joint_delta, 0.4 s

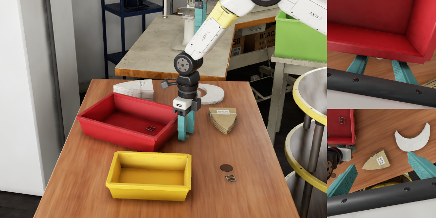R joints -14 29 0 83 -10 70 18, 630 -57 334, 0 0 -100, 0 -100 0, 110. L joints 2 55 5 94 -24 34 1, 641 129 15, 0 0 -100, -34 -94 0, 49. Camera 465 1446 777, 17 -88 -45, -98 -20 1

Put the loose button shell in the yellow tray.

R500500500499500500500500 L500503500499499500498460
